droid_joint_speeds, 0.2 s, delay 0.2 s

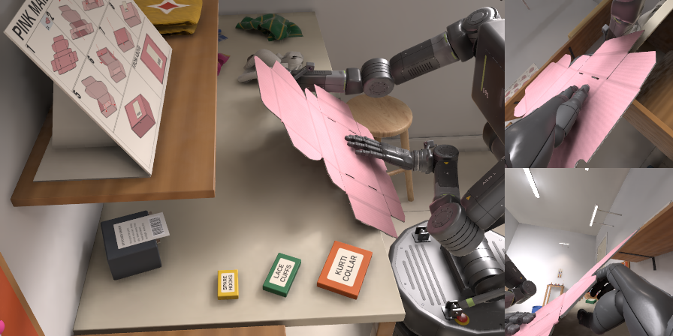R joints 60 13 -7 40 116 -101 -59, 566 -118 886, -37 86 -36, 31 48 82, 30, tips 15 24 124, 21 69 125, 4 69 125, -12 70 122, -28 72 109. L joints 57 19 -109 118 -44 -95 85, 402 -34 735, 73 -5 -68, -63 32 -71, 33, tips 56 -104 74, 26 -146 93, 4 -158 95, -18 -148 94, -40 -122 86. Torso joints 186. Base. Camera 784 1086 1750, -4 -75 -66, -100 7 -2

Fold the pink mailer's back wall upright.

[0.17, 0.02, -0.18, -0.13, -0.24, -0.14, -0.40, 0.69, 0.000, 0.000, 0.000, 0.005, 0.001, 0.004, 0.000, 0.000, 0.000, 0.000, 0.000, 0.000, 0.000, 0.000, 0.000, 0.07, 0.00, 0.34, 0.27, 0.82, -0.09, -0.17, 0.80, 0.000, 0.000, 0.000, 0.000, 0.000, 0.000, 0.005, 0.001, 0.003, 0.000, 0.000, 0.000, 0.000, 0.000, 0.000, 0.000, 0.000, 0.000, 0.00]
